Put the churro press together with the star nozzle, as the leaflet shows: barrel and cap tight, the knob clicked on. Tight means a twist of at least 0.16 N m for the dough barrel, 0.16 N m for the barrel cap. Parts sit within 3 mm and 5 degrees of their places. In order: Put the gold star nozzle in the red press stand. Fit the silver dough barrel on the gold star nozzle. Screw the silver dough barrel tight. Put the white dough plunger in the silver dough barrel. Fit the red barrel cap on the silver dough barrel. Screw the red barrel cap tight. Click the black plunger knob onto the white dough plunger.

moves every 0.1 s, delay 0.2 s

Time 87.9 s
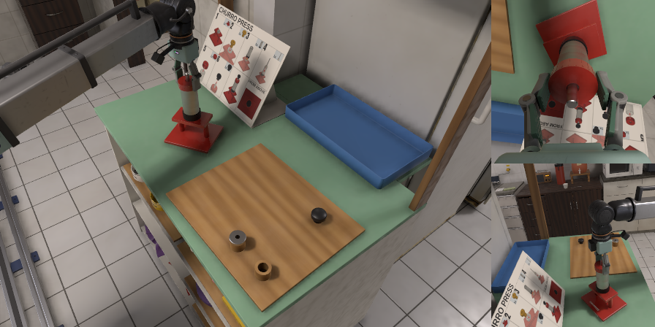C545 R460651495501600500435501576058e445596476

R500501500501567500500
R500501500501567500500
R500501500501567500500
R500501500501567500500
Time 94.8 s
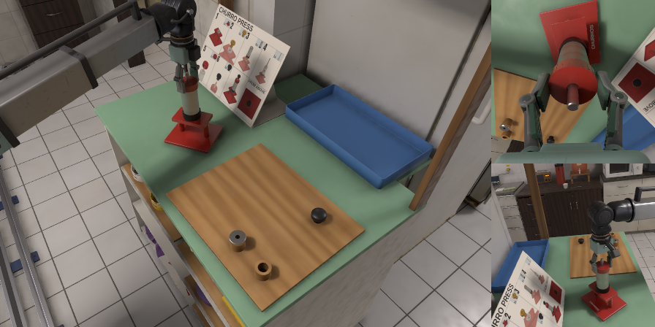C545 R460651495500600500566500575058e445597475

R500501500500555499500
R500501500500545500500
R500500500500537500500
R500500500500529500500
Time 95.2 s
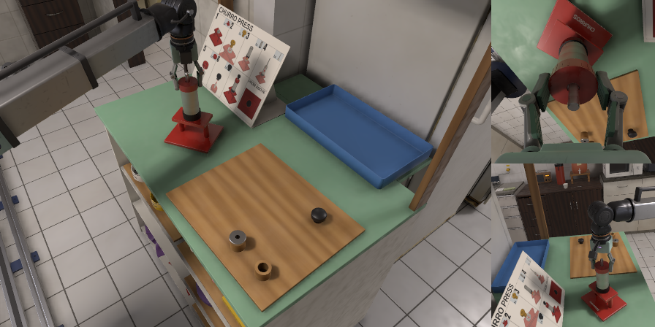C545 R460651495500600500599500511058e445597475

R500500500500522500500
R500500500500513500500
hold
hold
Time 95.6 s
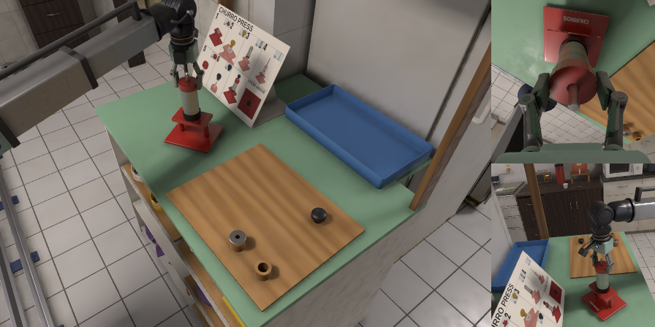C545 R460652495500600500598500478058e445597475

hold
R500500500500502500520
hold
hold
hold
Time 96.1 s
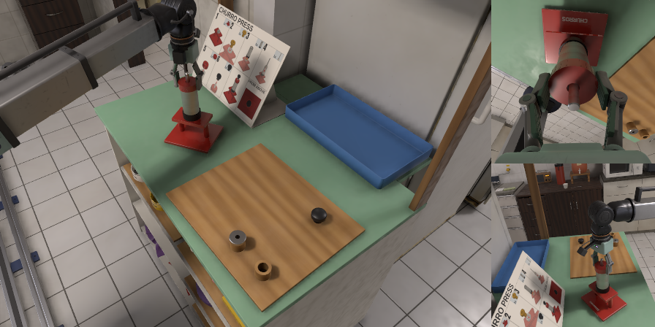C545 R460652495500600500597500477059e445597475

hold
hold
hold
R500495500
R500488500
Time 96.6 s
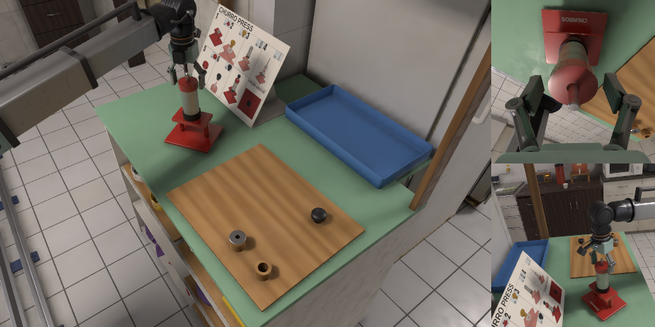C545 R460652495500600500597500475078e445597475

R500476500
R502466498500501499490
R511463489502503498500
R522467478504505497500
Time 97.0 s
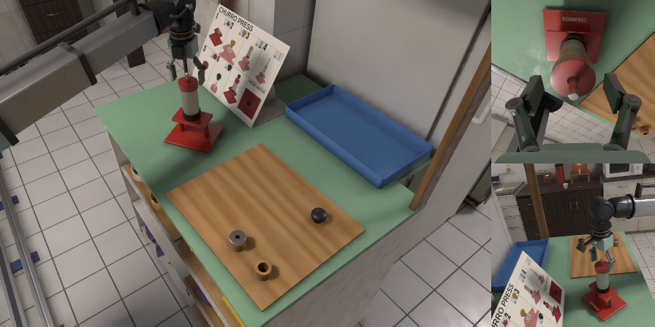C545 R461644495500600500597500475078e445591475

R534477467506507496500
R542487460507509495500
R546494456507510494500
R547496454507510494500
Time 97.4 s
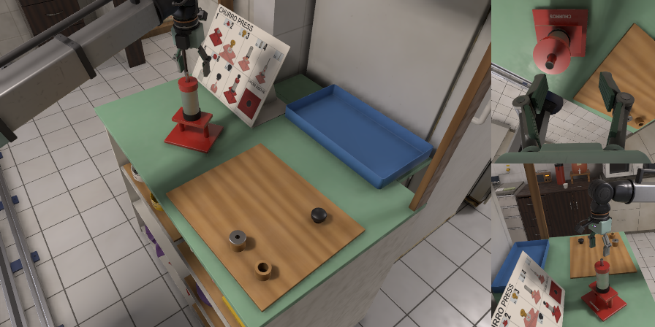C545 R471635485505600507595497468068e451583463

R547497454507510494500
R546499455507510494500
R546502455507511494500
R546506455507511493500
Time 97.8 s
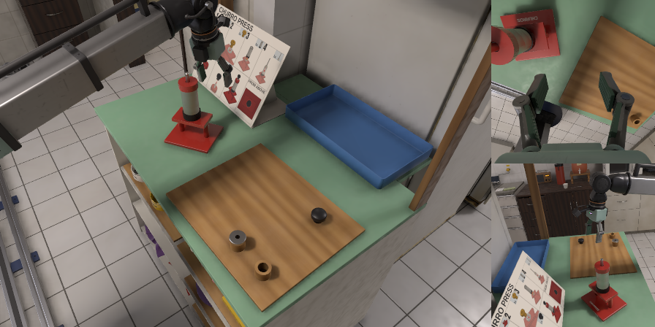C545 R487634469513598514590495456068e462583445

R546510455508511493500
R546514456508510493500
R545518457508510494500
R544521457508511493500
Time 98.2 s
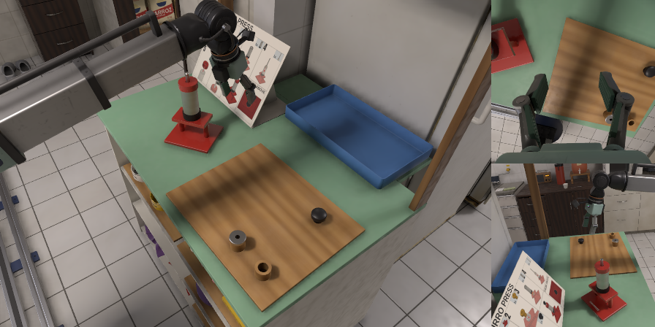C545 R502636455522596520583493445068e468586432

R542525458508512493500
R541528459508512493500
R541531460508511493500
R540534461507511493500
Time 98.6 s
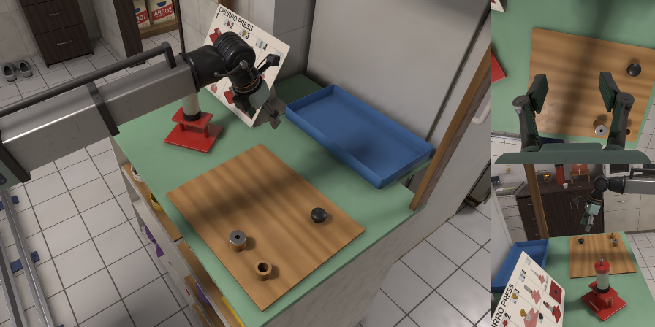C545 R517644440532591526575493434068e477594415

R539535461507510494500
R538536462507510494500
R538537462508510494500
R538537463508511493500
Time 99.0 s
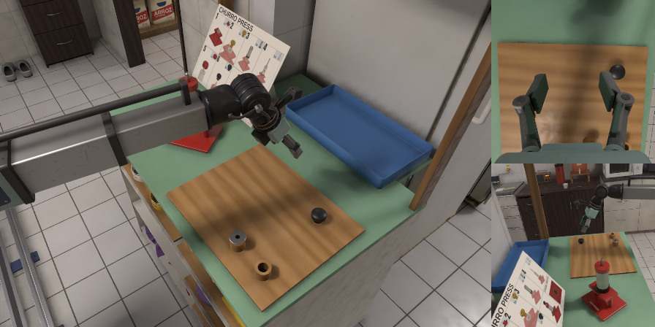C545 R533658425543585530564495423068e486610398

R537536463507511494500
R536535465507510494500
R530532470506509495500
R524529477505507496500
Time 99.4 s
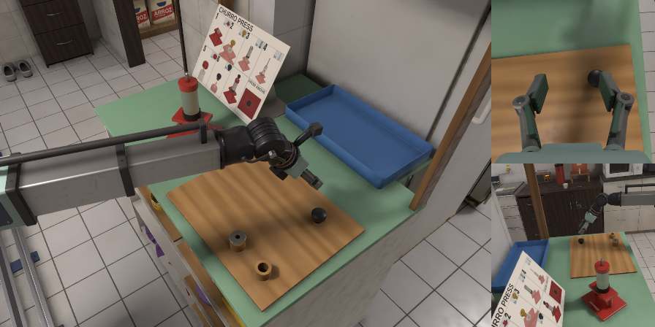C545 R547671412553579531553498415068e493625386

R514524486
R508518492501502498500
hold
R500504499
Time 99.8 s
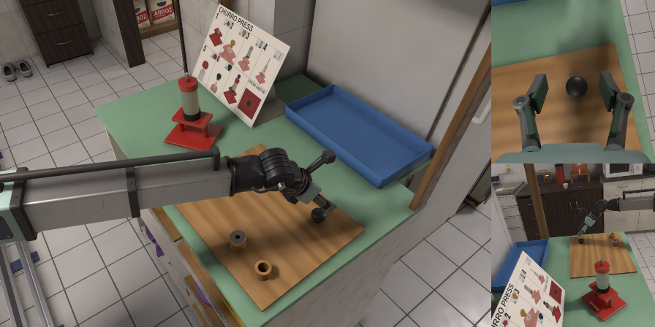C545 R553679406558575532548500412068e496633381

hold
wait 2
R500504500
R500509500
R500517500
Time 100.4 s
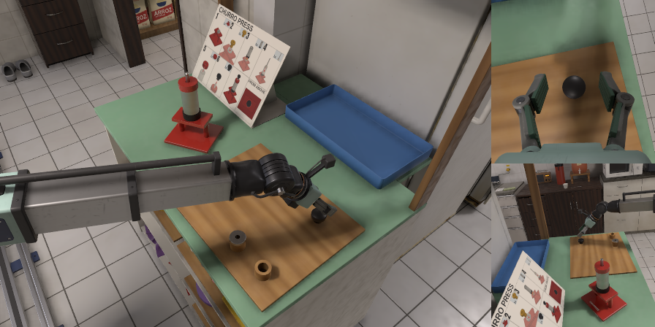C545 R553681405559575531547500412068e496636381

R500524500
R500527500
R501525500
R500520500
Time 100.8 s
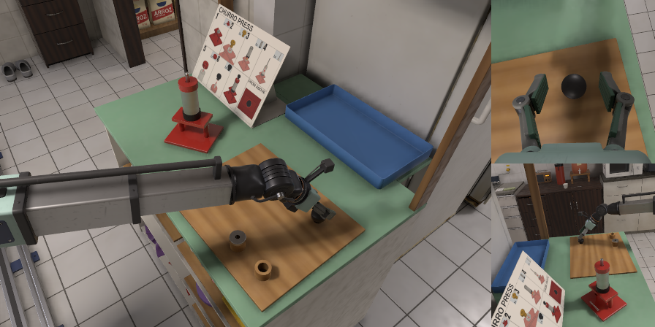C545 R553687405559575531547500412068e496642381

R500514500
R500507500
hold
hold
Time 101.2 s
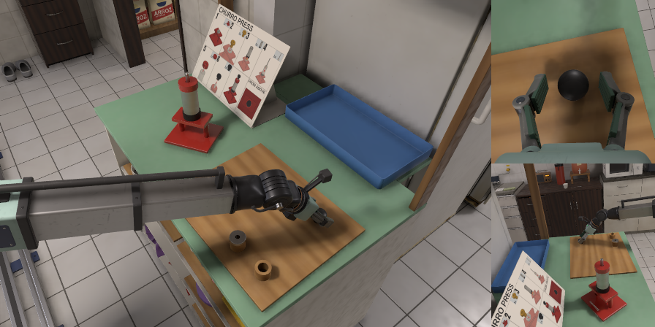C545 R554694405559575531547500412068e497647381

R500500500500500501460
R500500500500500501460
R500500500500500500460
R500500500500500500461
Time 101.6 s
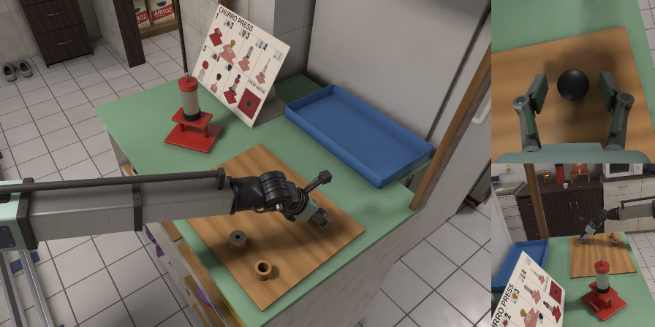C545 R554694405558575531547500412066e497647381

hold
hold
hold
hold
hold
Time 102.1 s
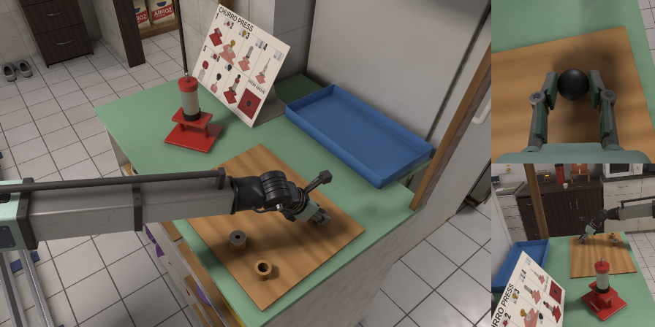C545 R554694405558575531547500412040e497647381

hold
R500495500
R499488501
R495476504500499500500
R489467510500498500500
R476465520500495500500
R464467531500492500500
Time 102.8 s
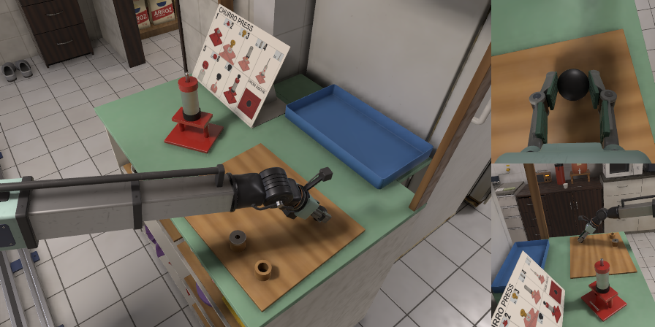C545 R553689406558575532548500412040e495641382

R456470538500490500500
R453471541500490500500
R453471540500490500500
R453472540500490500500
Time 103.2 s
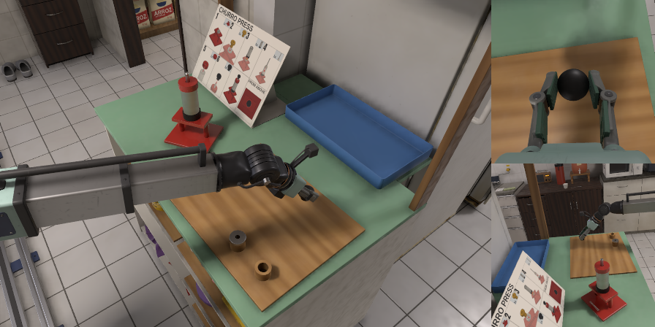C545 R540677417555575536556500417040e484631389

R453471540501489500500
R453471540501489500500
R453471540501490500500
R453471541500490500500
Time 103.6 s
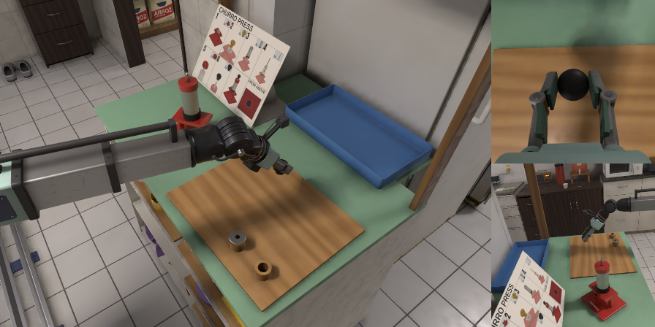C545 R523667431550575543566500424040e471622397

R453472540500490500500
R453472540500489500500
R453472540500489500500
R453471541500490500500
